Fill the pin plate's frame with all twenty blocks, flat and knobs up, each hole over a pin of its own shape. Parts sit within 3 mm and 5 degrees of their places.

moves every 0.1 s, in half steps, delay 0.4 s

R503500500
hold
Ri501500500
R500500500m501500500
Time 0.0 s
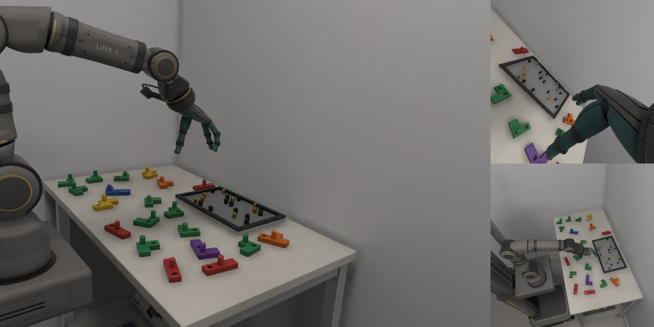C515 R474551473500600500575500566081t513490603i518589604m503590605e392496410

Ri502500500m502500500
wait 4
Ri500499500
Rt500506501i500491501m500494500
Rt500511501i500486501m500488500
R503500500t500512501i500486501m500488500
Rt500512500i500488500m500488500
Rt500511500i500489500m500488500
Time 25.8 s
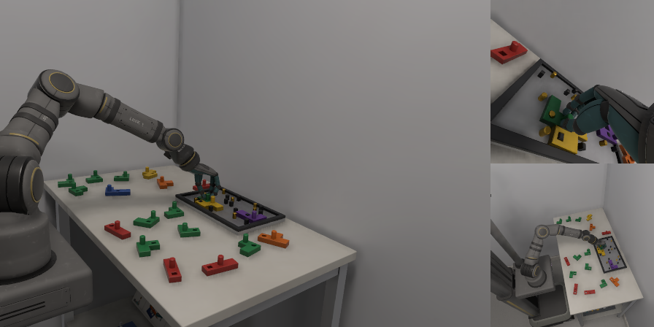C515 R478599528508600505591490541008t513529605i520548606m505551606e394525469

hold
R501488499t500497500i500503500m500502500
R501460499t500496500i500503500
R489442501500502500500
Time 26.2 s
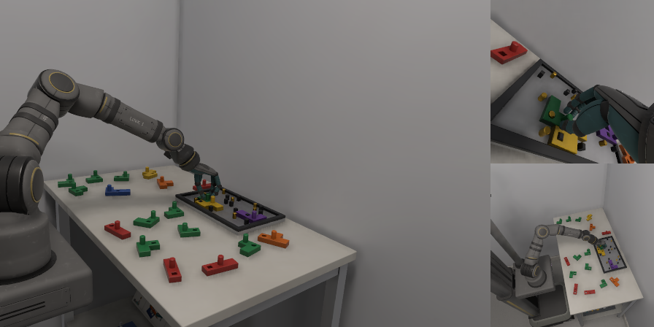C515 R478599528508600505591490541014t513526605i520551606m505554606e394525469

R464444507500506500500
R424460515499514501500
R379478523499522501500e389532497
R344490529499528501500e369552492
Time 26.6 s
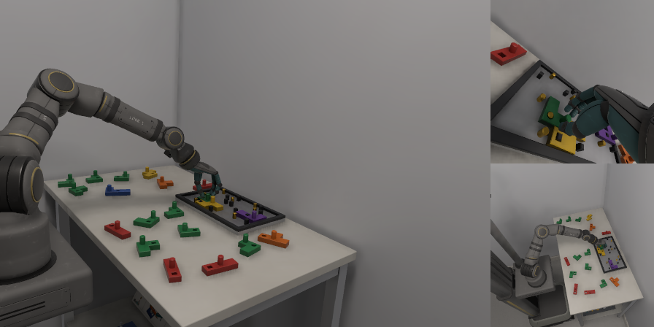C515 R478597528508600505590490541020t513523605i520555606m505556606e393524468

R323496534499530501500
R316498536499532501500
R315500535497532500500
R316502533497532500500
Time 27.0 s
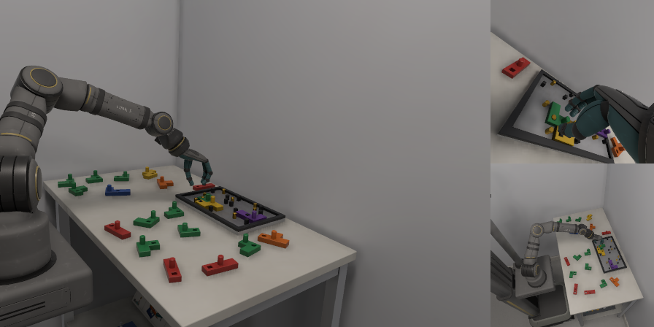C515 R464589531508600504594491533023t513521605i520557606m505556606e377527466

R316506533497532500500
R330514530499530501500
R355530526499526501500
R393540519499520501500
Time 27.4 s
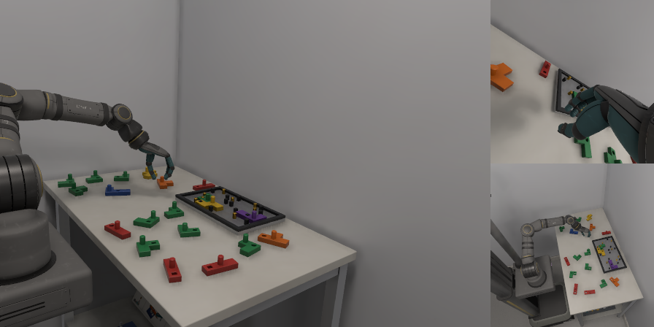C515 R436589536508600503598492518023t513521605i520557606m505556606e362534463

R437542510
R471532506
R492518500
hold
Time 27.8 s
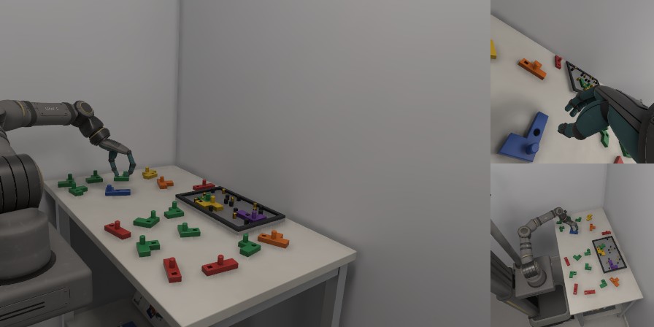C515 R407591541509600501600491501023t513521605i520557606m505556606e355543462

hold
hold
hold
R503516500t500507500i500494500m500494500e499514504
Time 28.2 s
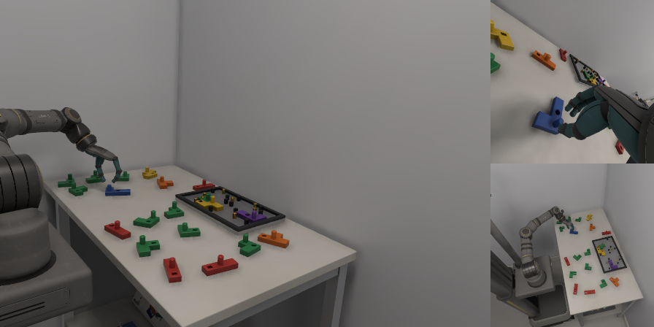C515 R398597542508600500600492496023t513521605i520557606m505556606e355547463

R503530500e497522506
R503534500t500507499i500494499m500494499
R503526500t500506499i500493499m500493499
Rt500506500
Rt500499500m500499500
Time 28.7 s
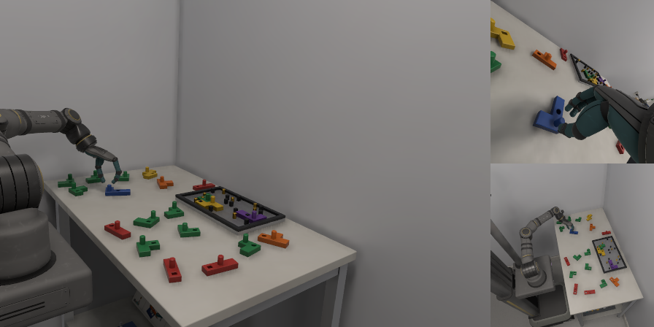C515 R398598542508600500600492496018t513524605i520554606m505554606e355549463

Rt500501499i499500500m500499499
R500502500499500501500t501506498i499499500m500497499
Rt501508498m500496499
Rt501507498i499498499
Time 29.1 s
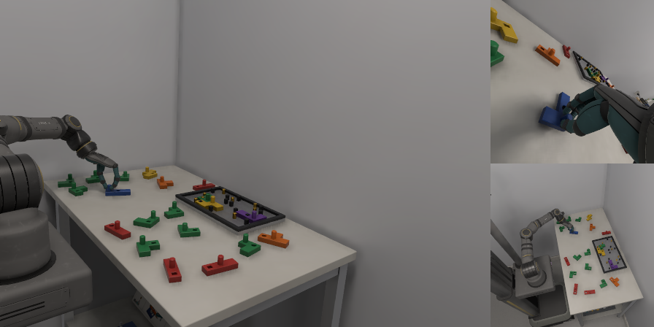C515 R398602542508600500600492496007t513529605i521548605m505549606e355551464

Rt500505498m500496498
R503502500
R503482500t500504499
R503448500t500504499i500499500m499497499
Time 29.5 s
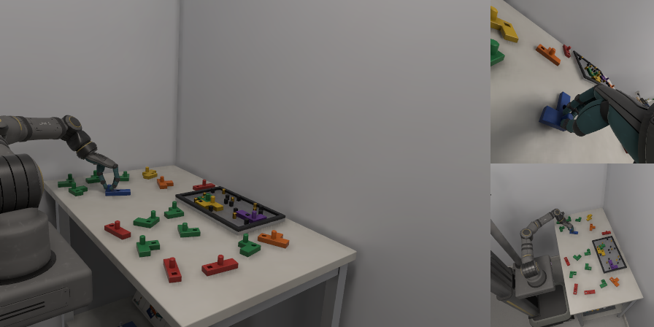C515 R398603542508600499600492496007t513529604i520548606m506549606e355551464

R508422500
R517416496500498500500m500498499
R548430495500492500500
R592450491500486500500
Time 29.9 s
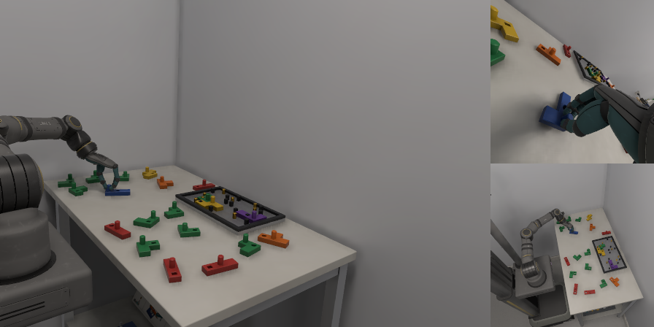C515 R398602542508600499600492496007t513529604i520548605m506548605e355550464

R637470489501478501500
R664486486503474500500e532466510
R676496484503470500500t499505499i500498499m499497499e546466518
R682498484501470499500m499496499
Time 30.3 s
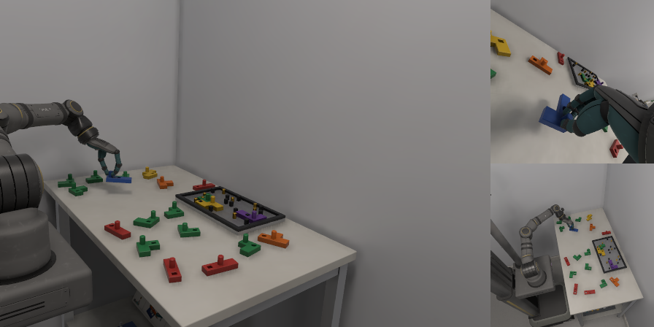C515 R401590542508600499600492497007t513529604i520548605m505549605e356544463

R683500485501470499500t500506499i499497499
R682502484501470499500i499498499
R666508486503472500500
R641516487503476500500
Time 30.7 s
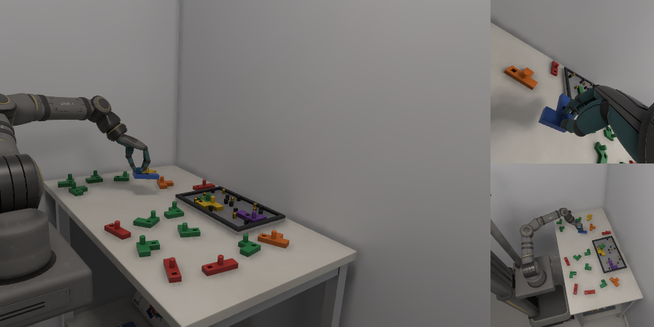C515 R426586541507600501599493511007t513529604i520548605m506549605e361538464

R603522491503482500500
R562522494
R530518497
hold
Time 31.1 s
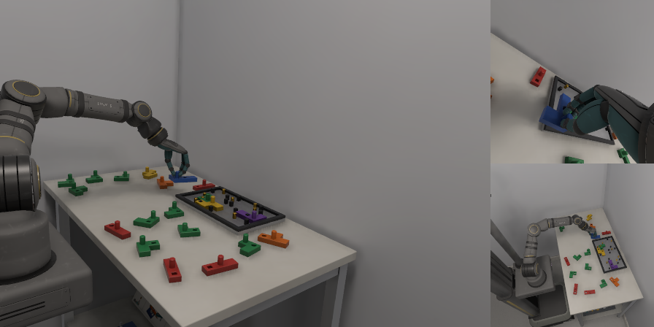C515 R456587539506600502596493528006t513529605i520548605m505548606e377531469

hold
hold
Rt499505498
hold
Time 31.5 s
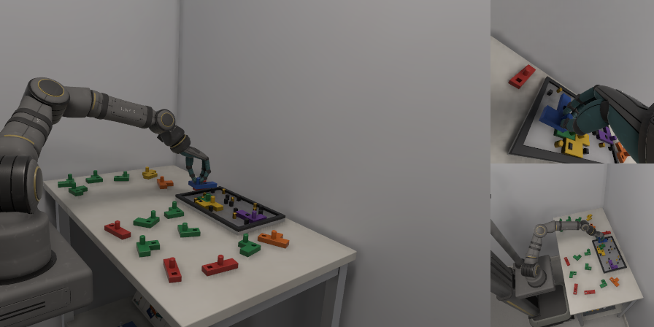C515 R469590538506600503593493536006t513529605i520548605m505548606e387530471

R501500499501498499500
R500502497503494497500
R498506496504490496500
R498508496504488496500
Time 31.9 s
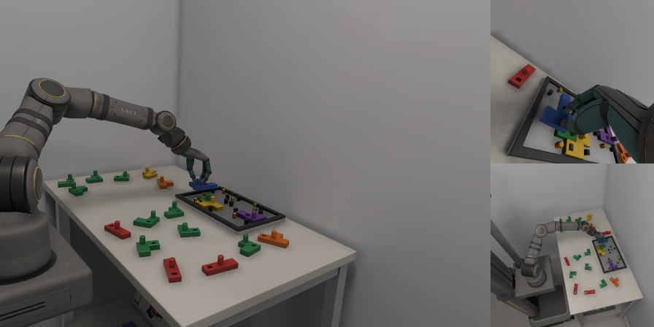C515 R470591538506600504593493536006t512529604i520548605m505548606e388530471

R497510497504488496500
R499514499504492496500
R501516499
R501518499
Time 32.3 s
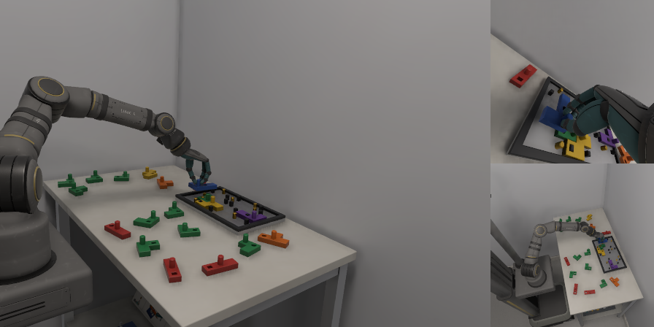C515 R470592538508600505592490539006t512529604i520548605m505548606e387529471

R501518499
R503516500
R503516500
R503518500
